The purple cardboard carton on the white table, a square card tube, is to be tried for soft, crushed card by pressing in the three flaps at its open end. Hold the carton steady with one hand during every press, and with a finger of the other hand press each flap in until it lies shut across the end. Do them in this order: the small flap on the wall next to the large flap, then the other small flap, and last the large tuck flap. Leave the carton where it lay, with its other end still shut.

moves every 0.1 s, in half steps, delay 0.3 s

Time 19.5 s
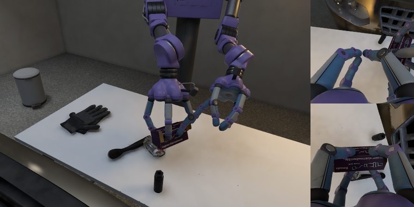C532 R518621393504591459400506505056t500462678i537499678m499537678r463501678 L559611392465558426424436486010t500515679i515500679m500485679r360500661

L496480486497504488500
L498476484494504485500
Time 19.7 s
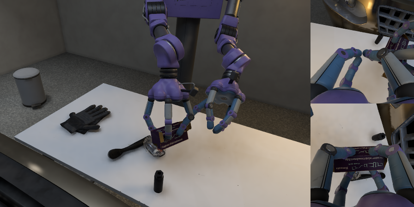C532 R518621393504591459400506505056t500462678i537499678m499537678r463501678 L556614392463557427429432483010t500515679i515500679m500485679r360500661

L496476482494504487500
L496484484495502491500
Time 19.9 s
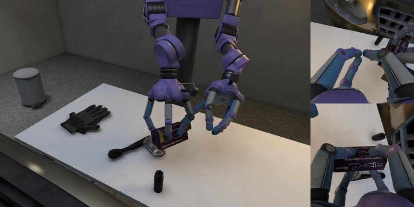C532 R518621393504591459400506505056t500462678i537499678m499537678r463501678 L555613390464557427429432482010t500515679i515500679m500485679r360500661

L498486486495500493500
L499490488496498497500
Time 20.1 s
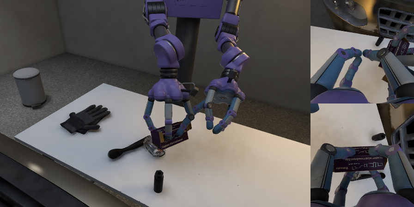C532 R518621393504591459400506505056t500462678i537499678m499537678r463501678 L555611389466558426425436485010t500515679i515500679m500485679r360500661

L499490488496496499500
L497492488498496498500
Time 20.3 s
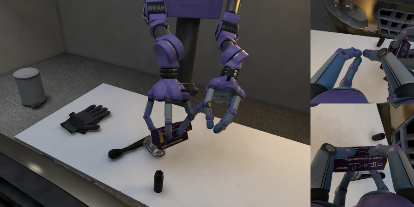C532 R518621393504591459400506505056t500462678i537499678m499537678r463501678 L555609387467558425422439487010t500515679i515500679m500485679r360500661

L497496488498496500500
L497500488500496504500
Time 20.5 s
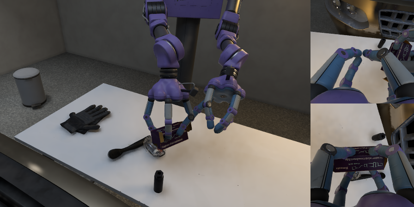C532 R518621393504591459400506505056t500462678i537499678m499537678r463501678 L555608385468557424421440488010t500515679i515500679m500485679r360500661

L499502490500498504500
L499500494
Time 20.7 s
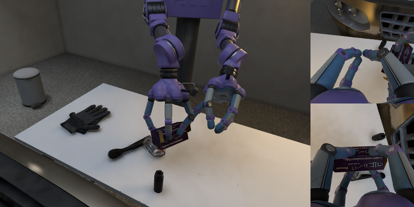C532 R518621393504591459400506505056t500462678i537499678m499537678r463501678 L555607384470556423421440487010t500515679i515500679m500485679r360500661

L500502498500500502500
hold
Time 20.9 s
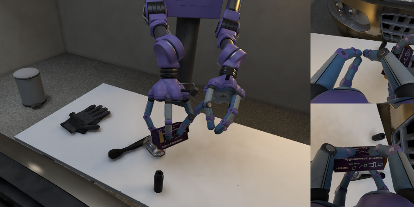C532 R518621393504591459400506505056t500462678i537499678m499537678r463501678 L554607383470556423422439486010t500515679i515500679m500485679r360500661

hold
hold
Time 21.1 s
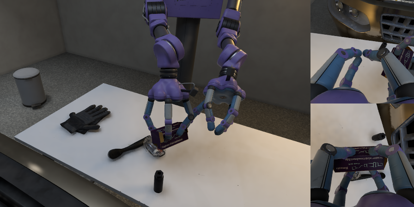C532 R518621393504591459400506505056t500462678i537499678m499537678r463501678 L554607382470556423422439486010t500515679i515500679m500485679r360500661

L505496507500502496500
L512492515499502494500
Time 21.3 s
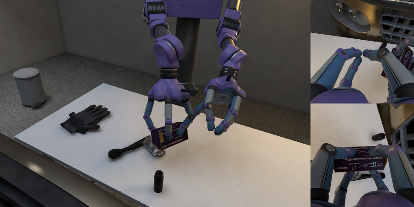C532 R518621393504591459400506505056t500462678i537499678m499537678r463501678 L554607382470556423423438486010t500515679i515500679m500485679r360500661

L521488520500502496500
R498500500 L529482523
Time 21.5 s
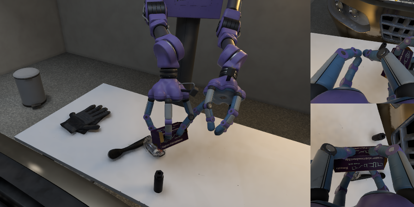C532 R518621393504591459400506505056t500462678i537499678m499537678r463501678 L554607382470556423423438486010t500515679i515500679m500485679r360500661

R491498507502494500500 L536474532502504502500
R484498514504484501500 L537468542502506504500
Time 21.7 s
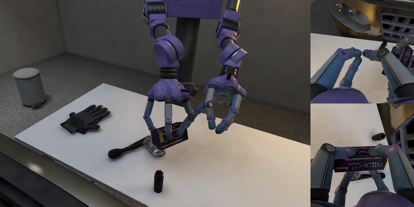C532 R518621393504591459400506505056t500462678i537499678m499537678r463501678 L555606383470556423421440487010t500515679i515500679m500485679r360500661

R474498521506474503500 L540464549502506504500
R469500528506468503500 L541462553504506501500
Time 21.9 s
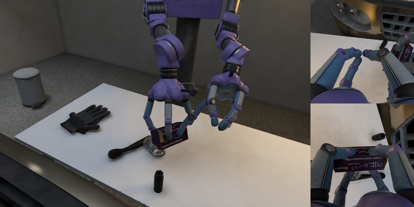C532 R518621393504591459400506505056t500462678i537499678m499537678r463501678 L558604386470556423421440487010t500515679i515500679m500485679r360500661

R465500529506466503500 L536464548502504502500
R469502528507464505500 L531470540502502502500
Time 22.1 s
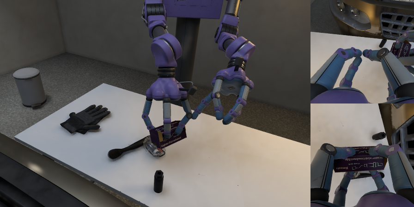C532 R517621394505592460400506501056t500462678i537499678m499537678r463501678 L561602389468557424421440488010t500515679i515500679m500485679r360500661

R471500528505464505500 L524482527502502502500
R473502528504464503500 L514488516
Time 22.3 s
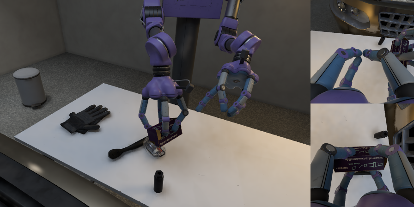C532 R514620398509593464401505488056t500462678i537499678m499537678r463501678 L567596396466557425422439489010t500515679i515500679m500485679r360500661

R471504526504466503500 L505496507
R473504526504466503500
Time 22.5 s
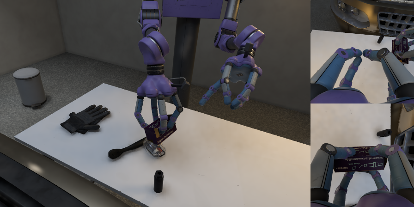C532 R510621401512594467403503475056t500462678i537499678m499537678r463501678 L570593401465557426422438489010t500515679i515500679m500485679r360500661

R477504525502464504500
R477506523500464504500
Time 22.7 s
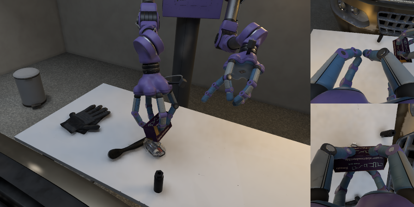C532 R508621404514594470408502462056t500462678i537499678m499537678r463501678 L572592403464557426422438490010t500515679i515500679m500485679r360500661

R479506523500464504500
R479508523502464504500
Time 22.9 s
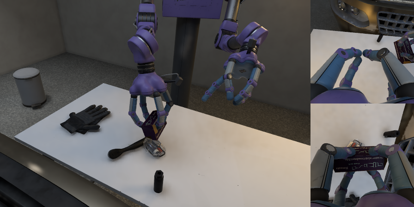C532 R505621407517595473413501450056t500462678i537499678m499537678r463501678 L572592403464557426422438490010t500515679i515500679m500485679r360500661

R478510521500466504500
R480510519500466504500
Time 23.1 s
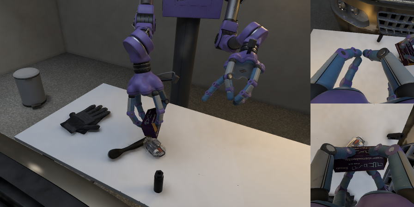C532 R502622409519595475421500439056t500462678i537499678m499537678r463501678 L572592403464557426422438490010t500515679i515500679m500485679r360500661

R480512521500464504500
R480510519500464504500
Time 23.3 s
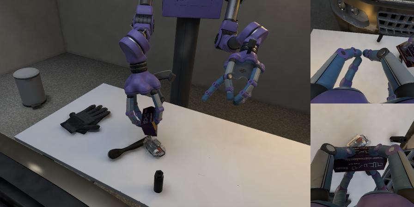C532 R500622412520596478430499429056t500462678i537499678m499537678r463501678 L572592403464557426422438490010t500515679i515500679m500485679r360500661

R482514518500466504500
R484514516499466504500
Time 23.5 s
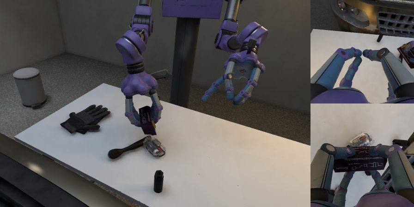C532 R498624414521596481440497420056t500462678i537499678m499537678r463501678 L572592403464557426422438490010t500515679i515500679m500485679r360500661

R484516516498466502500
R484518516500466502500
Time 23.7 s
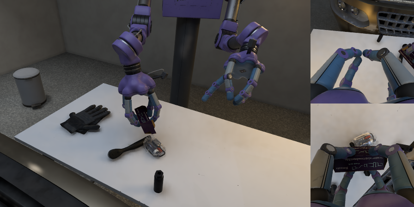C532 R496625417522596484451496413056t500462678i537499678m499537678r463501678 L572592403464557426422438490010t500515679i515500679m500485679r360500661

R486522514500466502500
R488524514498466502500
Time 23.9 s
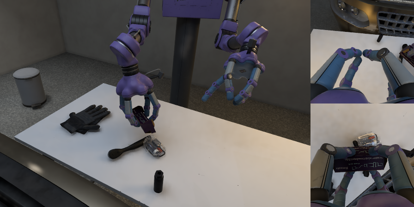C532 R494626418523596486463495407056t500462678i537499678m499537678r463501678 L572592403464557426422438490010t500515679i515500679m500485679r360500661

R488528514498468502500
R488534514498470502500
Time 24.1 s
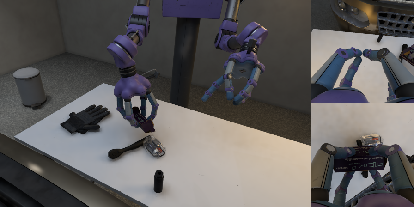C532 R492628420524597489475495403056t500462678i537499678m499537678r463501678 L572592403464557426422438490010t500515679i515500679m500485679r360500661

R489540509498474502500
R493544507498480500500
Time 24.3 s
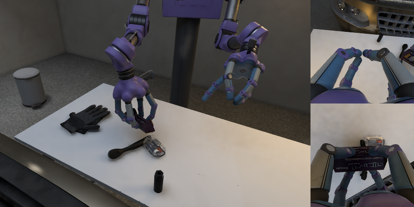C532 R491631422524597491488494401056t500462678i537499678m499537678r463501678 L572592403464557426422438490010t500515679i515500679m500485679r360500661

R497538504500490500500
R496528502
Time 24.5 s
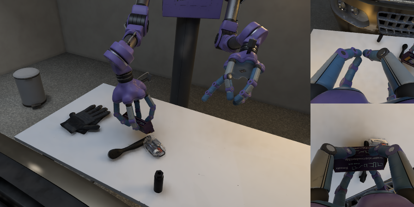C532 R490635423524597494500493400056t500462678i537499678m499537678r463501678 L572592403464557426422438490010t500515679i515500679m500485679r360500661

R498516500
R498510500
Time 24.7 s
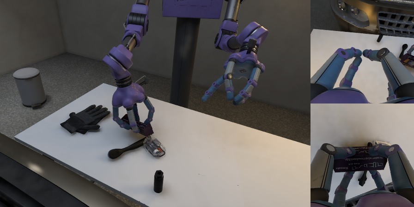C532 R489639424525597495508493401056t500462678i537499678m499537678r463501678 L572592403464557426422438490010t500515679i515500679m500485679r360500661

R500506500498500500500
hold
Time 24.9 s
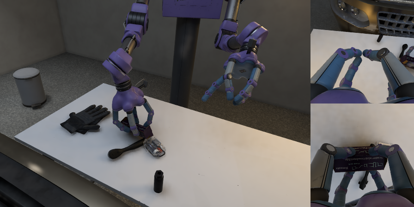C532 R489643425525597496509493401056t500462678i537499678m499537678r463501678 L572592403464557426422438490010t500515679i515500679m500485679r360500661

hold
hold
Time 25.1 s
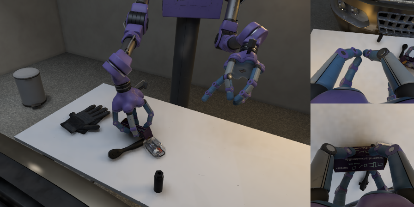C532 R489644425525597496509493401056t500462678i537499678m499537678r463501678 L572592403464557426422438490010t500515679i515500679m500485679r360500661

hold
R498500500t500504499i495504498m504496499r504496499 Lt500526500i525500500m500475500r571500523
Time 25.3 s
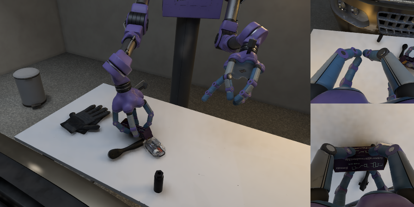C532 R489644425525597495509492401056t500462678i537499678m499537678r463500678 L572592403464557426422438490010t500515679i515500679m500485679r360500661

R496498500t500499500i499500500m500499500r501500500 Lt500537500i541500501m500459501r577500521
R494498501t500498500i502500500m500502500r498500500 Lt500541500i545500500m500455500r559500512
R492496501t500496500i504500500m500504500r496499500 Lt500536500i542500500m500458500r512500498
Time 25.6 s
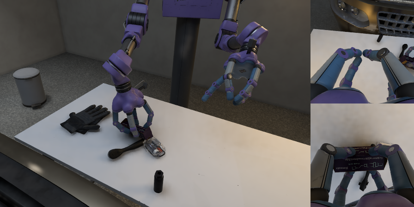C532 R489644425525597495509492401056t500462678i537499678m499537678r463501678 L572592403464557426422438490010t500515679i515500679m500485679r360500661

R494492501t500489500i513502500m501512500r488499500 Lt500539500i542500499m500458499r482500497
R496486500t500477500i528502500m502528500r472498500 Lt500542499i541500499m500459499r469500498
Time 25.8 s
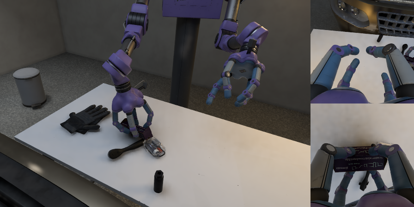C532 R488644425525597495509492401057t500461678i538498678m499537678r463501678 L572592403464557426422438490049t500536680i533500679m500467679r410500681

R498478500t500468500i534501500m501534500r466499500 Lt500538499i532500500m500468500r472500500
R498466500t500464500i537501500m500538500r462500500 Lt500521499i521500499m500479499r480500499
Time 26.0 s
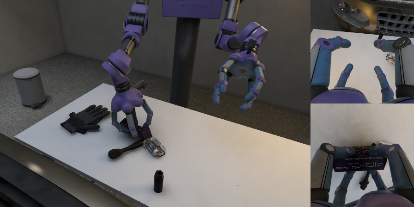C532 R487643425525597495509492401061t500459678i539498678m499539678r461501678 L572592403464557426422438490100t500560680i560500680m500440680r429500681

R500444500t500465500i537500500m500537500r463500500 Lt500508500i513500499m500487499r488500499
R502426502t500467501i532500501m500533501r467500501 Lt500504499
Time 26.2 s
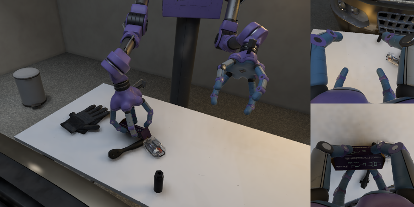C532 R487642425525597495509492401081t500448678i550499678m499549678r451500678 L572592403464557426422438490153t500587680i586500680m500414680r412500680

R503414508t500479501 Li503500500m500497500
R506412515i514500499m500514499r486500499 Lt500502499
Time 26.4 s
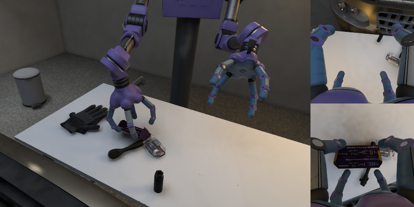C532 R487638425525597495509492401128t500425679i573500679m500573679r427500679 L572592403464557426422438490191t500607679i603500680m500397680r396500679

R506420519t500495499 Lt500499500
R506432519t500496499
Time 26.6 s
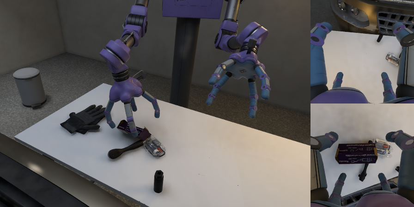C532 R487631425524597494509492401174t500403679i596500680m500596680r404500680 L572592403464557426422438490195t500609679i610500679m500391679r391500679

R504452514r499500500
R503470508t500500499
